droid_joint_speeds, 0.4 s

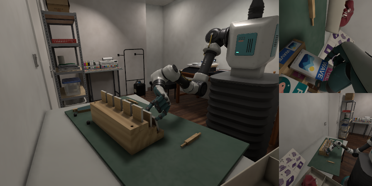R joints 23 3 100 41 -73 -109, 610 -143 118, 84 0 -54, -5 100 -7, 34, tips 15 13 124, 15 79 125, 6 45 62, -10 43 55, -22 42 51. Torso joints 395. Base. Camera 999 268 387, -59 -75 -29, -78 63 -4

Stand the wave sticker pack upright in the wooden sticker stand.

[-0.13, 0.10, 0.10, 0.16, 0.13, 0.11, 0.81, 0.000, 0.000, 0.000, 0.000, 0.000, 0.000, 0.000, 0.000, 0.000, 0.000, 0.000, 0.000, 0.000, 0.000, 0.000, 0.000, 0.000, 0.000, 0.000]
